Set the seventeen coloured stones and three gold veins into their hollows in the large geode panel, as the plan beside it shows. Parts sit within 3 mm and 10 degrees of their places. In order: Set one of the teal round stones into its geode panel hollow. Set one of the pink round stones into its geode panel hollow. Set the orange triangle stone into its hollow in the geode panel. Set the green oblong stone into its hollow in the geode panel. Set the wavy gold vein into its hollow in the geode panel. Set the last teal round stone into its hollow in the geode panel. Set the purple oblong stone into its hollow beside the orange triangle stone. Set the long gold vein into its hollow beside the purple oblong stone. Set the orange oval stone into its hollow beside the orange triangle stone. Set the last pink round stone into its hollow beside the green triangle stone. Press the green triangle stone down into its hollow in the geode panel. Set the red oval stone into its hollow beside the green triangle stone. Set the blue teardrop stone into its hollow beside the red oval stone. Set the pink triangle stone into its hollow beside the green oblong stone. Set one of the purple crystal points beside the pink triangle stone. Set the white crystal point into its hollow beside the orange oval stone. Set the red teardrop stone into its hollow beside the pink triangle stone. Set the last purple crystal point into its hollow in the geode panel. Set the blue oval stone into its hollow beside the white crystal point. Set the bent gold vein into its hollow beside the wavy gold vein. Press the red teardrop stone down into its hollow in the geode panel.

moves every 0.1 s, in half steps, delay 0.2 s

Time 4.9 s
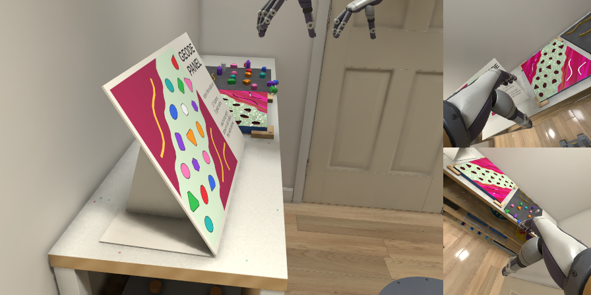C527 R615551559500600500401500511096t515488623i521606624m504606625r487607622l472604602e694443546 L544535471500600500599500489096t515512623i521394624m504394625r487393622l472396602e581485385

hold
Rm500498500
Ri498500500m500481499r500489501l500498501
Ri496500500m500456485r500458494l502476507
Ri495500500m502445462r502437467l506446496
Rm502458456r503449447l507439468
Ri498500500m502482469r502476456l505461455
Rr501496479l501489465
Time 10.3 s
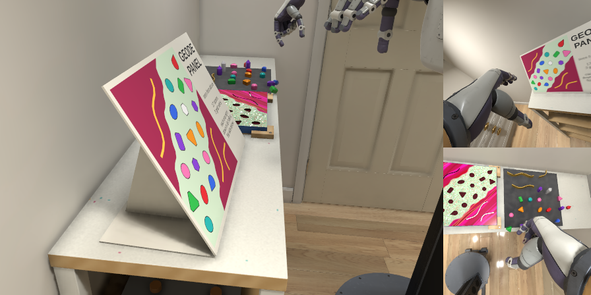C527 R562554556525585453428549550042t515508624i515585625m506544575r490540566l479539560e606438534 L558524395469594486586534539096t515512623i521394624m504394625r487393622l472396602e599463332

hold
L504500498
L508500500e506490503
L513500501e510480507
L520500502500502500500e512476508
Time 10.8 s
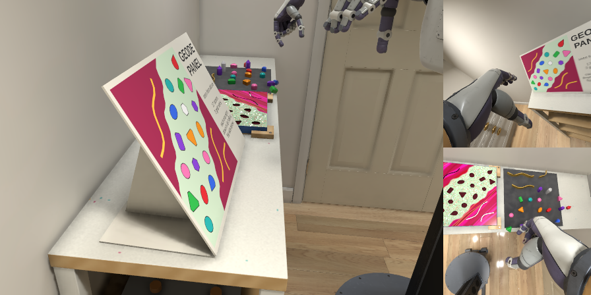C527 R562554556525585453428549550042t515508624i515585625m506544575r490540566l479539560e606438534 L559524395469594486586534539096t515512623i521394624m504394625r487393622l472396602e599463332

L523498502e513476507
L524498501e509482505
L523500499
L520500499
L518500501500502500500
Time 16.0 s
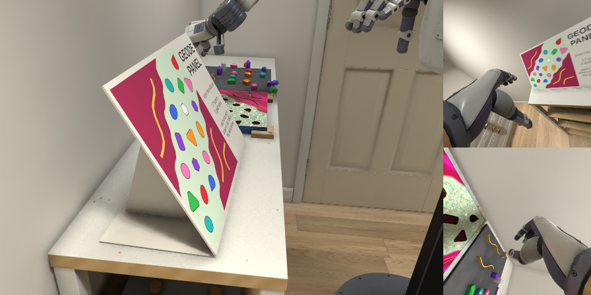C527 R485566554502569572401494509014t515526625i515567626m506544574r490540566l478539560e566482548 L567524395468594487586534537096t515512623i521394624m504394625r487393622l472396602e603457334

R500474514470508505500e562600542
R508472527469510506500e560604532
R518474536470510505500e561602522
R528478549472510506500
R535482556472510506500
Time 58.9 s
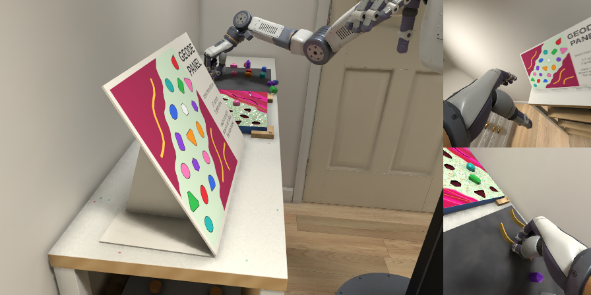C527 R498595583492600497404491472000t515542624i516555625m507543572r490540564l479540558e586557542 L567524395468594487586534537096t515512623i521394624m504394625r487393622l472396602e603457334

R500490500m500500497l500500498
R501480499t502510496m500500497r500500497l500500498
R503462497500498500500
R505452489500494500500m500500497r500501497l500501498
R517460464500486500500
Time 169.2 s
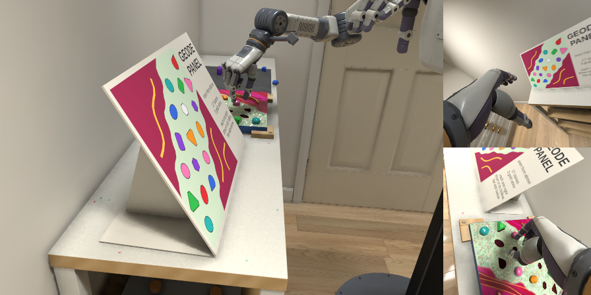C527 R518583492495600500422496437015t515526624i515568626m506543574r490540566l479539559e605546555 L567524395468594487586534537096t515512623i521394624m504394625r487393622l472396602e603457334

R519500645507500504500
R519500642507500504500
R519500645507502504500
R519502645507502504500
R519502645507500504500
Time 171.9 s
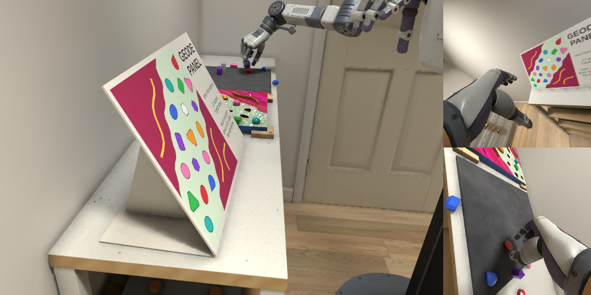C527 R534589613482597518422497438016t515525624i515568626m506543574r490540566l479539559e610538560 L567524395468594487586534537096t515512623i521394624m504394625r487393622l472396602e603457334

R499468501494510497500
R497476503484522491500
R496490504476534485500
R493500504473540485500
R494508506474536487500
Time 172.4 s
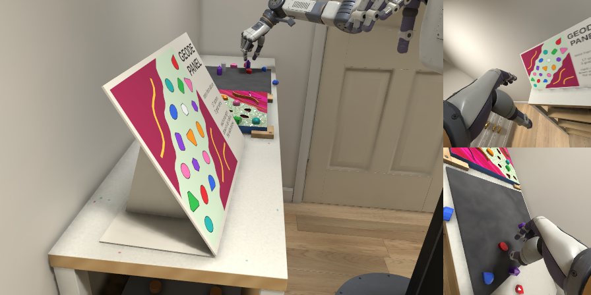C527 R534583613485598515417496444016t515525624i515568626m506543574r490540566l479539559e611535561 L567524395468594487586535537096t515512623i521394624m504394625r487393622l472396602e603457334

R497520506483524492500
R499530501490514496500
R500530500
R500520500
R500510500
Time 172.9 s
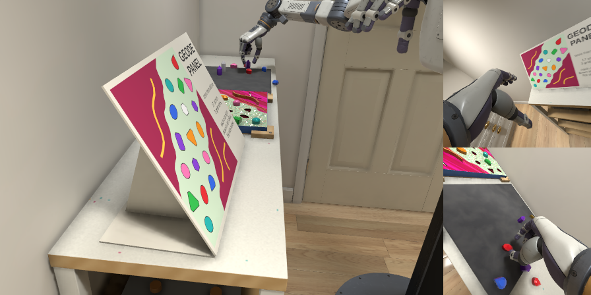C527 R533588613497600499406496467016t515525624i515568626m506543574r490540566l479539559e605534561 L567524395468594487586535537096t515512623i521394624m504394625r487393622l472396602e603457334

hold
hold
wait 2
R500502500
R500506500
R499512501
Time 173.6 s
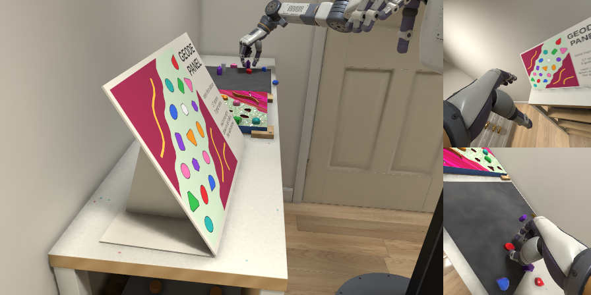C527 R533589613497600499406496467016t515525624i515568626m506543574r490540566l479539559e605535561 L567524395468594487586535537096t515512623i521394624m504394625r487393622l472396602e603457334

R499518501
R500522500
R500522500
R500516500
R500508500t500505500i500494500
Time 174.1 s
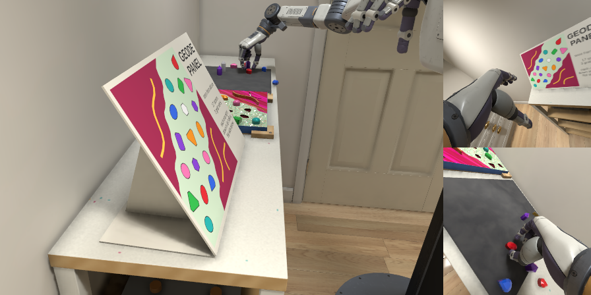C527 R533593613497600499406496467016t515525624i515568626m506543574r490540566l479539559e603535560 L567524395468594487586534537096t515512623i521394624m504394625r487393622l472396602e603457334

hold
Rt500505500i500494500
Rt500504500i500494500
Rt500504500i501494500
Rt500502499i500497499
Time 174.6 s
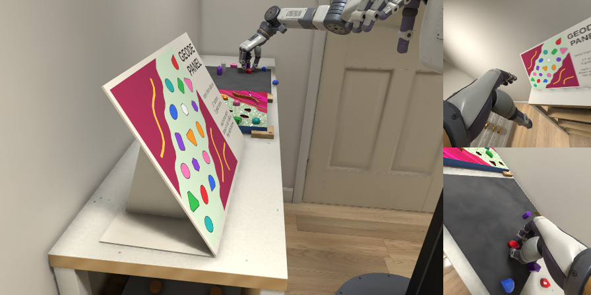C527 R533595613497600499406496467008t515530624i515562626m506543574r490540566l479539559e602536560 L567524395468594487586535537096t515512623i521394624m504394625r487393622l472396602e603457334

R500502500t500506498i501493497m500500499r500501499l500500499
Rt501511497i502489496m500500497r500500497l501500497
R500498500t501512496i502489496
R500490500m500500497r500500497
R500478500t501512497m500500497r500500497l501500498e513488507
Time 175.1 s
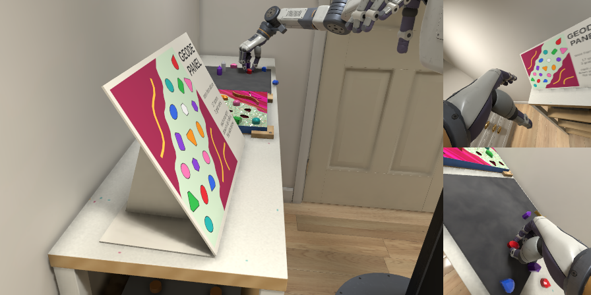C527 R533595613497600499406496467006t515531624i516560625m506544572r490540564l479539557e602536560 L567524395468594487586534537096t515512623i521394624m504394625r487393622l472396602e603457334

R498460496m500500497l500500498
R498446487m500500497r500500497l500500498
R495454459500498500500m500500497r500500497l500500498
R494474428
R491490390500496500500m500500497r500501498l500501498
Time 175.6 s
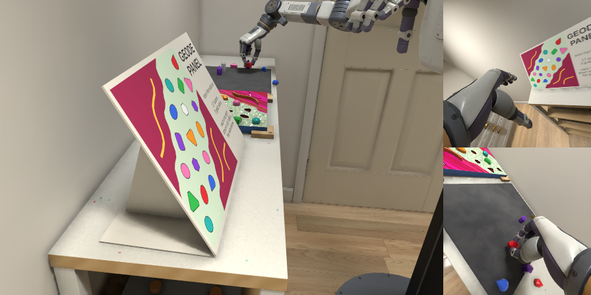C527 R533587612497600499406496467006t515531624i516560625m506544568r490540560l479539554e606534561 L567524395468594487586534537096t515512623i521394624m504394625r487393622l472396602e603457334

R488498365500494500500e579536481
R486500349499494501500m500500497e570528481
R486500346497494500500t502511497m500501498r499501499l500501499
R486500346497494500500
R485500348499494501500
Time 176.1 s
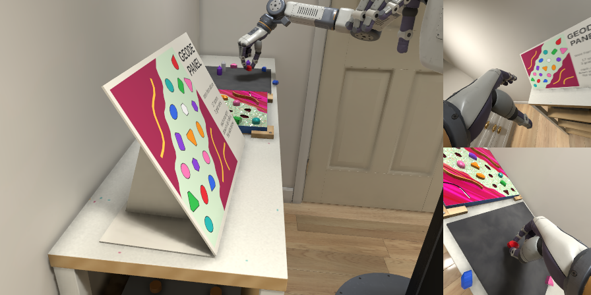C527 R531585586497600500407497464006t515531624i516560625m506544564r491541557l479540552e624541558 L567524395468594487586535537096t515512623i521394624m504394625r487393622l472396602e603457334

R486502346499494501500r500502499l500501499
R486500346499494501500e504504496
R485500348497492500500
R486500349499492499500
R485500348499494499500
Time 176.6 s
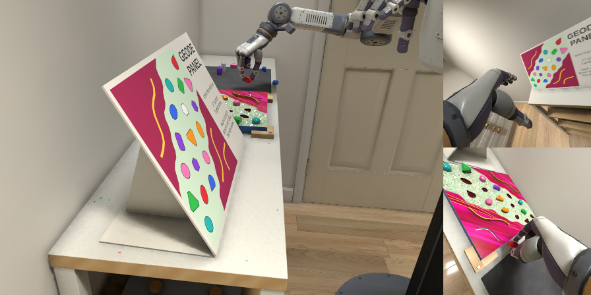C527 R527585544497600499409497459006t515531624i516560625m506545563r490543556l478542551e631545555 L567524395468594487586535537096t515512623i521394624m504394625r487393622l472396602e603457334

R486500349500494500500
R486500349499494501500
R486500355499494501500
R487500372
R490502394499496501500
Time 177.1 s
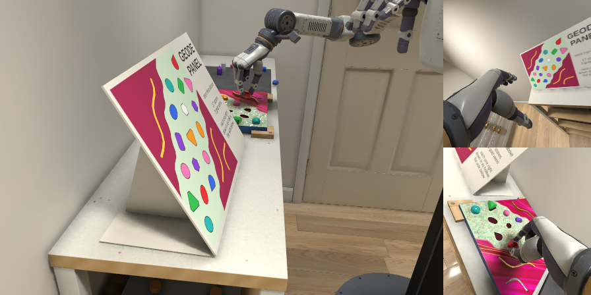C527 R524585506497600499411497454006t516531624i516560625m506545563r490543556l478542551e620546556 L567524395468594487586534537096t515512623i521394624m504394625r487393622l472396602e602457334

R494514434
R499524466
R500524489499500499500
R500518497
R499510501
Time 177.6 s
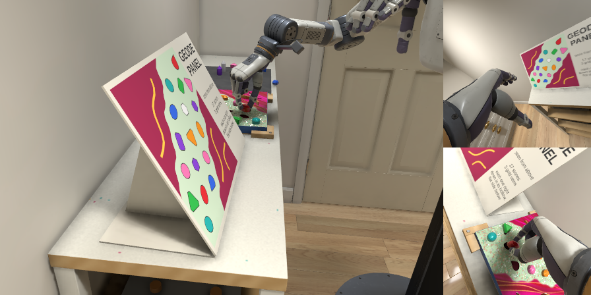C527 R522588487497600499412496452006t516531624i516560625m506545563r490543556l478542551e606548554 L567524395468594487586534537096t515512623i521394624m504394625r487393622l472396602e602457334

hold
hold
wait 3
R499502499
R497506500500498497500
R497508500
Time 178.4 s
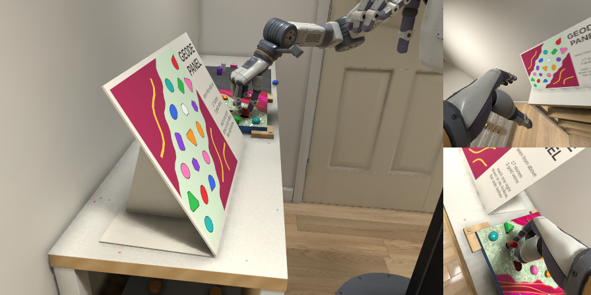C527 R522590487497600499412497452006t516531624i516560625m506545563r490543556l478542551e606549554 L567524395468594487586534537096t515512623i521394624m504394625r487393622l472396602e602457334

R499508501
R500508500
R500508500
hold
hold
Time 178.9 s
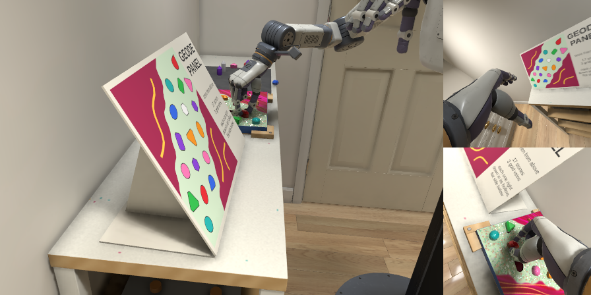C527 R522592487498600498413498451006t516531624i516560625m506545563r490543556l478542551e606549554 L567524395468594487586534537096t515512623i521394624m504394625r487393622l472396602e602457334

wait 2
Rt501506499i501495499
Rt501500500i500499500
Rt500498500i500502500
R500498500t500496500i500504500
R500492500t499495500i499506500m500500502r500499502l500499501
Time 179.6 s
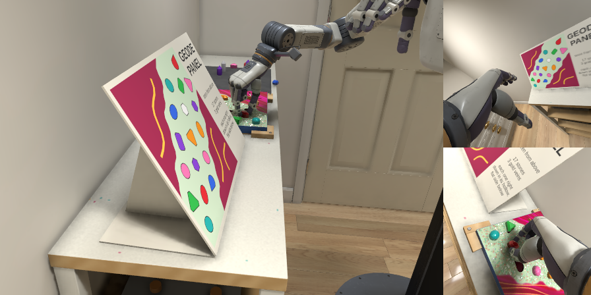C527 R522592487498600498413498452007t516531625i516561626m506545563r490543556l478542551e606549554 L567524395468594487586535537096t515512623i521394624m504394625r487393622l472396602e602457334

R500484500i499506500m500501504r500497503l501497503
R500472494500498500500t499498500i499503500m500500505r500498506l500499504
R498464487500494500500t500507500i500494500m500498509r500499509l501498508
R495472465500484500500t500507499i500494499r500500506l501499506
R493486444500474500500t500506500i500495500r500500504
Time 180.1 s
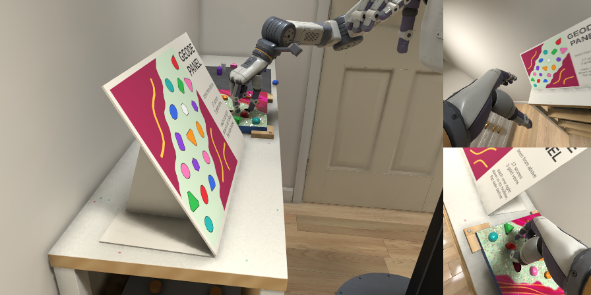C527 R522588486498600498413498451016t515525625i515568626m506545567r490540560l478540554e605548554 L567524395468594487586535537096t515512623i521394624m504394625r487393622l472396602e602457334

R491500434499468501500t500504499i500496499r500500501
R491508437500470503500t500506498i501493498m500501499r500500499l500501499
R495518456499480501500t500501500i500498500m500501501r499500500l500500501
R498526479499490501500t500503499i500496499m500500499r500500499l500500499
R500524494t500498501i500502501m500500501r500500501l500500501
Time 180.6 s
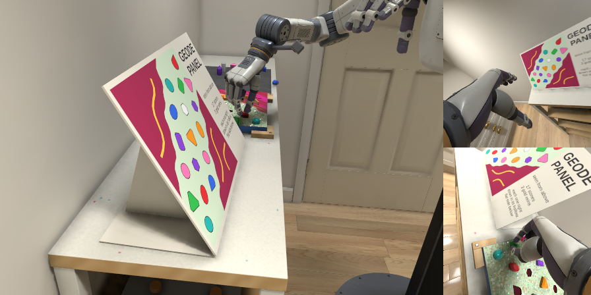C527 R520586474498600498425497434002t515534624i516559625m507543573r490540566l479539559e593545553 L567524395468594487586534537096t515512623i521394624m504394625r487393622l472396602e602457334

R501518499t500498501i500502501
R500512500500500500500
R500510500
R499506501
R500502503
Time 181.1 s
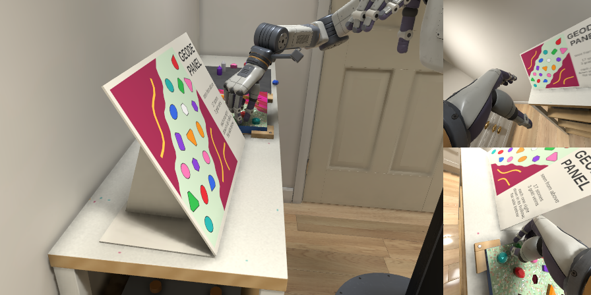C527 R520591471497600498428497431004t515533624i516560626m507544574r490540566l479539560e592548551 L567524395468594487586535537096t515512623i521394624m504394625r487393622l472396602e602457334

R502500504
R502500504
R500500506
R500500506
R500500506
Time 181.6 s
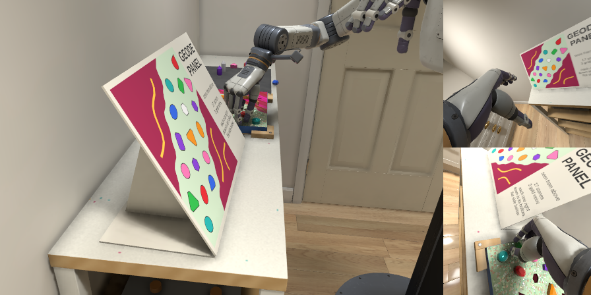C527 R520592472497600498428497431004t515533625i516560626m507544574r490540566l479539560e593548552 L567524395468594487586535537096t515512623i521394624m504394625r487393622l472396602e602457334

R502500504
hold
hold
R499498499
R500494497
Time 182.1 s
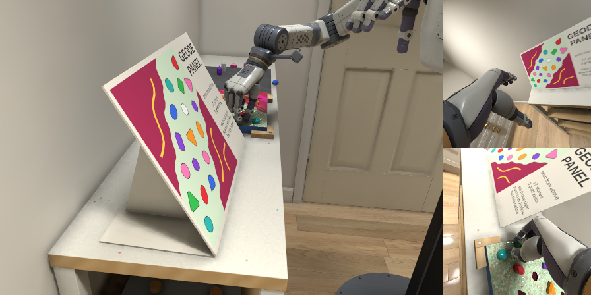C527 R520592473497600498428496431004t515533625i516560626m507544574r490540566l479539560e593547552 L567524395468594487586534537096t515512623i521394624m504394625r487393622l472396602e602457334

R500486497
R500474500
R496460510500506500500
R491454521500516500500
R480464536500524500500
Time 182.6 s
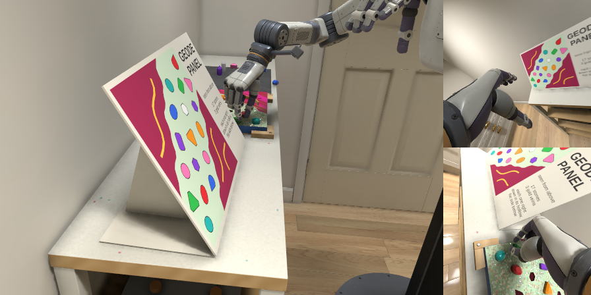C527 R520588473497600498427496431004t515533625i516560626m507544574r490540566l479539560e592546553 L567524395468594487586534537096t515512623i521394624m504394625r487393622l472396602e602457334

R471478542500528500500
R473492535500522500500
R481498523500514500500
hold
hold
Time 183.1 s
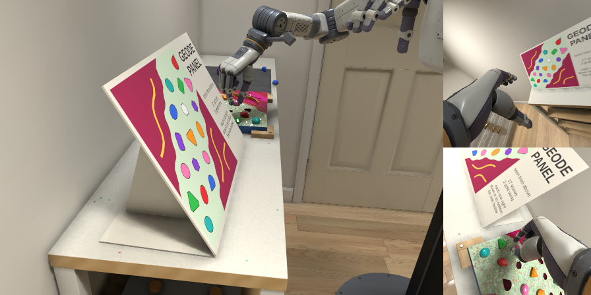C527 R515582481497600498416496446004t515533625i516560626m507544574r490540566l479539560e593544554 L567524395468594487586535537096t515512623i521394624m504394625r487393622l472396602e602457334

R500500500500502500500
hold
R500500500500500500500
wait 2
R502500507
R505500518500502500500
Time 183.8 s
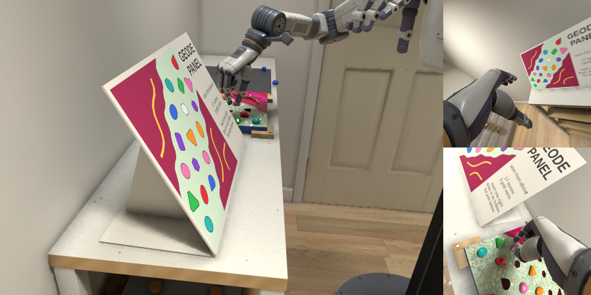C527 R514582482497600498415496448004t515533625i516560626m507544574r490540566l479539560e594544554 L567524395468594487586534537096t515512623i521394624m504394625r487393622l472396602e602457334

R513500548500504500500
R521500580500508500500t500495500i499505500
R530500611500510500500t500492500i499509500
R535500629500512500500
R538500638501514499500
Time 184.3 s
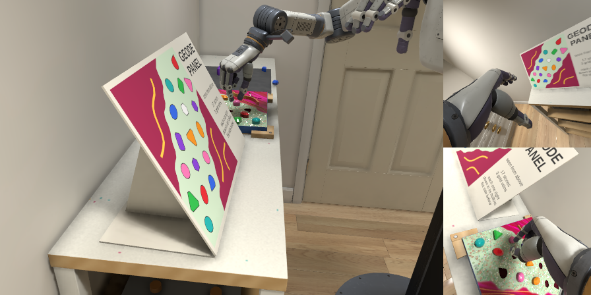C527 R516582490497600498414496450005t515532625i516561626m507544574r490540566l479539560e601543556 L567524395468594487586534537096t515512623i521394624m504394625r487393622l472396602e603457334

R538500640501514499500t500498500
R536500639501512499500
R536502639500512500500
R536500639500514500500
R538500640503514500500e540522478
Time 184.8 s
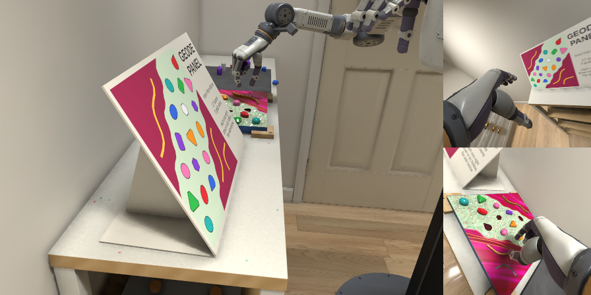C527 R525581524497600498409496460017t515525624i515569626m507544574r490540566l479539560e626546556 L567524395468594487586534537096t515512623i521394624m504394625r487393622l472396602e602457334

R538500638501514499500e525524480
R538502638501512499500
R535502638501512499500
R535500638501512499500
R535500638500514500500
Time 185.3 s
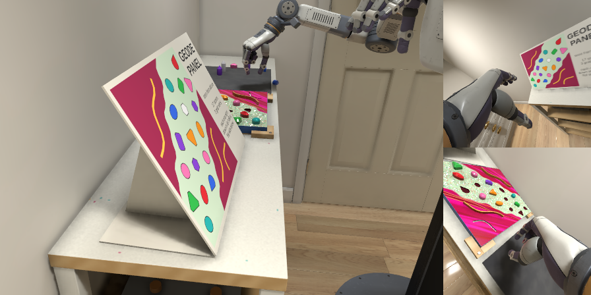C527 R534581559497600498405496470017t515525625i515569626m507544574r490540566l479539560e636549552 L567524395468594487586534537096t515512623i521394624m504394625r487393622l472396602e603457334

R536500639500514500500
R536500639503514500500
R536500639503514500500
R535500635501512499500
R533502625501512499500
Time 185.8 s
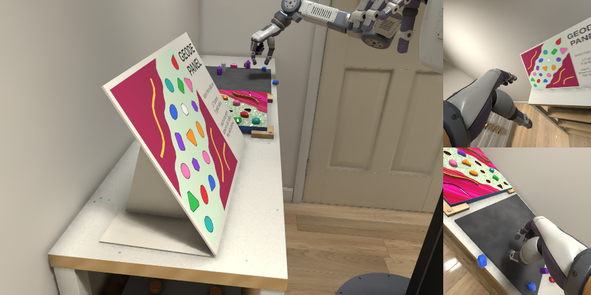C527 R543581593496600499402496481017t515525625i515569626m507544574r490540566l479539560e633545555 L567524395468594487586535537096t515512623i521394624m504394625r487393622l472396602e603457334

R525508601503510500500
R519518573503508500500
R508528541
R502536518
R500532506
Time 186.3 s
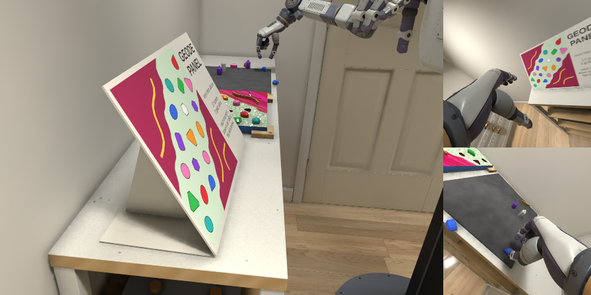C527 R550583621496600499401496490017t515525625i515569626m507544574r490540566l479539560e621538560 L567524395468594487586535537096t515512623i521394624m504394625r487393622l472396602e603457334

R500522500
R500510500
hold
R500500500
hold
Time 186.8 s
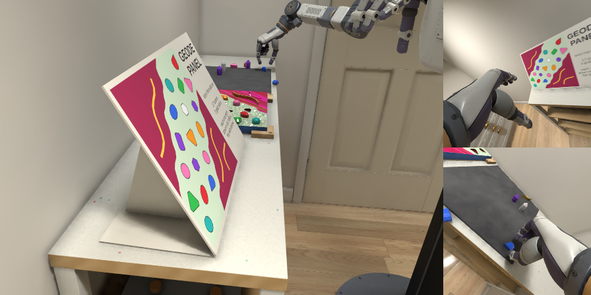C527 R551590624496600500400496491017t515525625i515569626m507544574r490540566l479539560e618539560 L567524395468594487586534537096t515512623i521394624m504394625r487393622l472396602e603457334

hold
R499502501500502500500
R497506500
R496512502500502500500
R496518502499502499500
R497522503
R499522501
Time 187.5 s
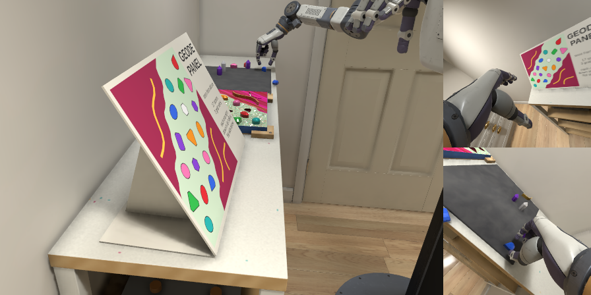C527 R550591624496600500400496492017t515525625i515569626m507544574r490540566l479539560e617539560 L567524395468594487586535537096t515512623i521394624m504394625r487393622l472396602e603457334

R500516500
Rt500506500i500493500
R500502500 L500500500
Rt500506500i500493500
Rt500505500i501493500
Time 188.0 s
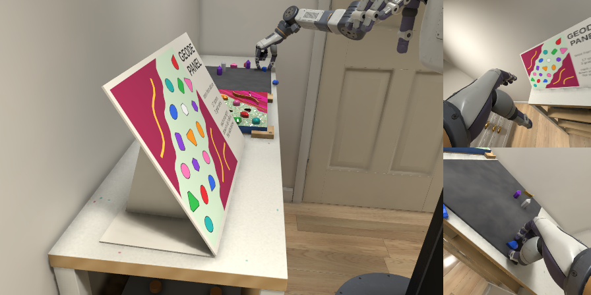C527 R550595624497600499400497493016t515525625i515568626m507544574r490540566l479539560e615540559 L567524395468594487586534537096t515512623i521394624m504394625r487393622l472396602e603457334

Rt500502499i500496499
Rt500506498i501492497m500500499r500500499l500500499
Rt501511497i502489496m500500497r500500497l501500497
Rt501513496i502489496
Rm500500497r500500497
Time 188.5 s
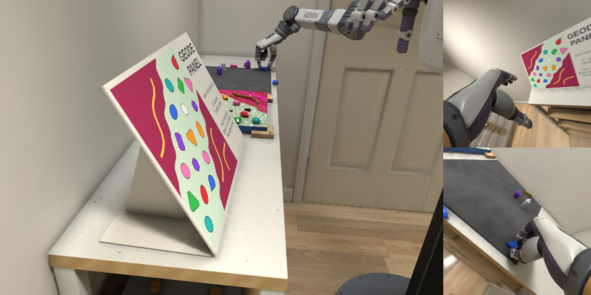C527 R550595624497600499400497493008t515529625i515561626m507544574r490540566l478539559e615540559 L567524395468594487586534537096t515512623i521394624m504394625r487393622l472396602e603457334

R500490500i502489496m500500497r500500497l501500498
R501478499m500500497l501500498
R501460496t502512497m500500497r500500497l500500498
R498448487m500500497r500500497l500500498e533488503
R490454461501502501500e552504497
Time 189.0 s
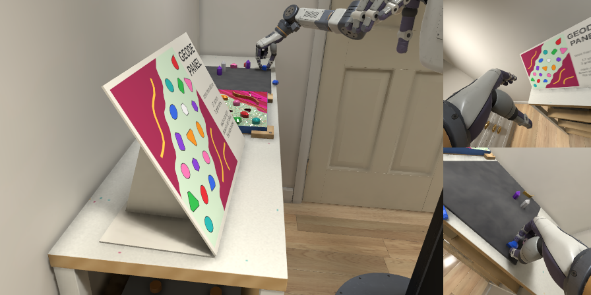C527 R550593624497600499400497493007t515530624i516561625m507544569r490540561l479539555e615539560 L567524396468594487586534537096t515512623i521394624m504394625r487393622l472396602e602457334

R485474428500502500500m500500497r500501497l500501498
R479490392500502500500
R472496369500502500500m500500497l500501498
R469500352499504501500
R469500349m500501498r500501499l500501499
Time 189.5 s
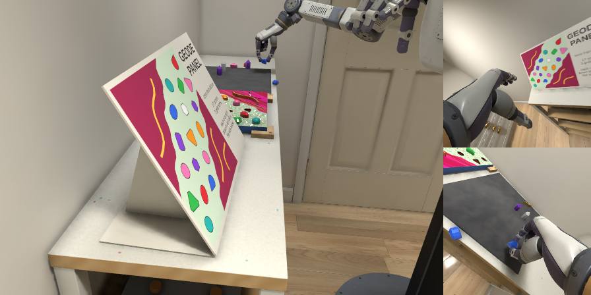C527 R547585611497600500400497494007t515530624i516561625m507544565r490541558l479540552e628542557 L567524395468594487586534537096t515512623i521394624m504394625r487393622l472396602e603457334

R469500349497502500500
R468498351499502501500e528516479
R466500350499504501500r499501499
R468500351
R468500351499504499500
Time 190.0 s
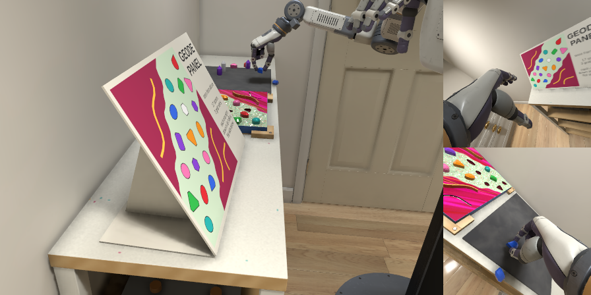C527 R540584574497600500400497497008t515530624i516561625m507545562r490542556l478541551e641550549 L567524395468594487586534537096t515512623i521394624m504394625r487393622l472396602e603457334

R469500349
R469500352
R471500354499502501500
R469500352499504501500
R469498355
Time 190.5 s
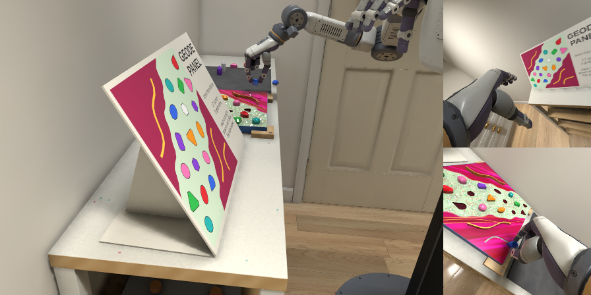C527 R533585537497600500400497499008t515530624i516561625m507545562r490542556l478541551e638555547 L567524395468594487586534537096t515512623i521394624m504394625r487393622l472396602e603457334

R473500375500504500500
R477504396
R487514435
R493522466
R498524490
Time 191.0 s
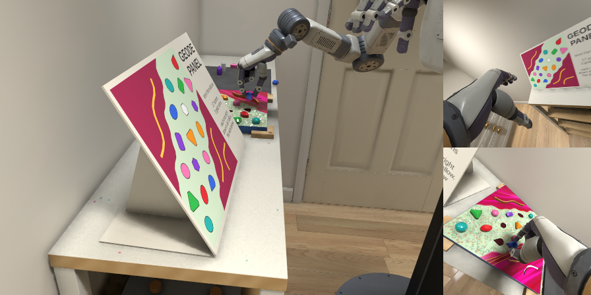C527 R526585504497600501400497503008t515530624i516561625m507545562r490542556l478541551e620563544 L567524395468594487586534537096t515512623i521394624m504394625r487393622l472396602e603457334

R500518497497500500500
R500510500
hold
hold
hold
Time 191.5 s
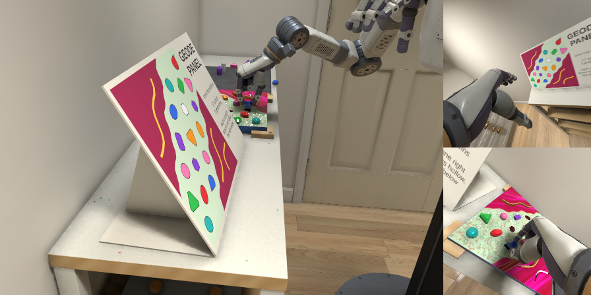C527 R525589500497600500400497503008t515530624i516561625m507545562r490542556l478541551e619566541 L567524396468594487586535537096t515512623i521394624m504394625r487393622l472396602e603457334

hold
R501502501t503512497i501489497r500501500
R500504503497502497500
R500506503
R500508503497502497500
R501510501
R500510500499500499500
